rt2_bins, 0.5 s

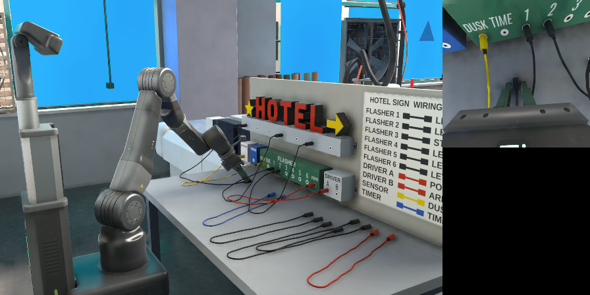R 626 197 886, 57 -8 -82, -15 -99 0, 21. Base. Camera -210 -1261 1383, 44 87 -21, 89 -45 -2

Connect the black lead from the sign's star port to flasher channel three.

0 132 128 121 128 128 129 206 128 128 128
